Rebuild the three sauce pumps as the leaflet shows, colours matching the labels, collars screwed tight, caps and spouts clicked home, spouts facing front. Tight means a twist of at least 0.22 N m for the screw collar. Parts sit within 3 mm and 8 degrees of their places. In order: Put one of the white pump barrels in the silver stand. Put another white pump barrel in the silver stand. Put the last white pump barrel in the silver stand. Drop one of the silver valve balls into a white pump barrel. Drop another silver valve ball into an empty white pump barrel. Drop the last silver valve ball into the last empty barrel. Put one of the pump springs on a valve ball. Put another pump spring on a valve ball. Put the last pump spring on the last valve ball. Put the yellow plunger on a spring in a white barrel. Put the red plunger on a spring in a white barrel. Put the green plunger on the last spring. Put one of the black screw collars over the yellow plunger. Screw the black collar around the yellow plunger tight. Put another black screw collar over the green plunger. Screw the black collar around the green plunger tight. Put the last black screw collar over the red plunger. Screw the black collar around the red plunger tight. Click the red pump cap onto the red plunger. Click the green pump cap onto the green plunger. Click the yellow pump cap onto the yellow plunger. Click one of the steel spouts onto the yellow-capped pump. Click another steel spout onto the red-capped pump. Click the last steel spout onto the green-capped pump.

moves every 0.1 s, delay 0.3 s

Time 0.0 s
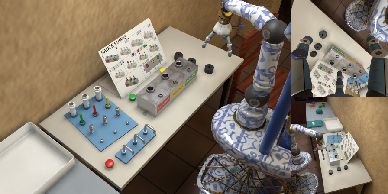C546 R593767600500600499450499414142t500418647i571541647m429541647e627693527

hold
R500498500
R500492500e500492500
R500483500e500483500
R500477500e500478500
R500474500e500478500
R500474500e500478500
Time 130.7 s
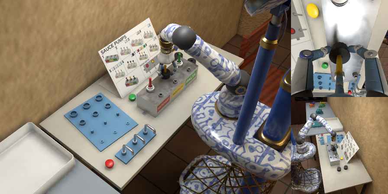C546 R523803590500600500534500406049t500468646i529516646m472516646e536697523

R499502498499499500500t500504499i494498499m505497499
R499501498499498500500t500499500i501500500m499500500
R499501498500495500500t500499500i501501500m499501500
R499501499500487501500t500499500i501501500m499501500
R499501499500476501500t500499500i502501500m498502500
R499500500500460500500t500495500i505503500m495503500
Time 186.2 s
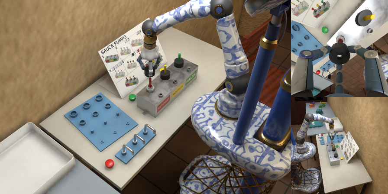C546 R502777565500600500590500457050t500467646i528517646m471516646e574678548

R502526499
R502535499
R501536500
R501537500i491493497
R500537499
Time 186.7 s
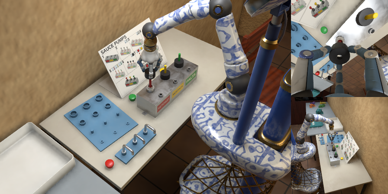C546 R502784565500600500590500457050t500467646i528517646m471516646e571680551

R500531500500500500500
R500523500
R500512500
hold
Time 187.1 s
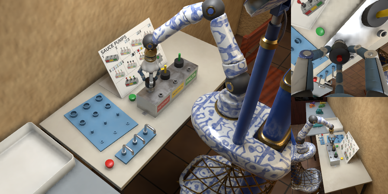C546 R503799564500600500590500457050t500467646i529516646m471516646e565686556

hold
R500501500500511500500t500509497i487493496m510493497
R500501500500525500500t500514495i481489493m516490494
R499502500499541500500t500515495i480489493m517489494
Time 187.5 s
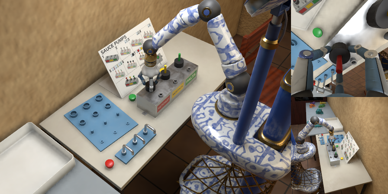C546 R503803564500600500590500457050t500467646i529516646m472516646e564687557

R499502500499553501500
R500501499500559501500t500515495
R500501499500561500500e490496480
R499501499499562500500
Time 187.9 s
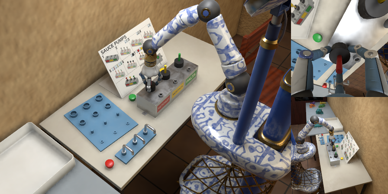C546 R503803565500600500565500424049t500468646i529516646m472516646e562686553

R499501499499561500500
R499501499500561500500
R499501499500562500500
R499501499500562501500
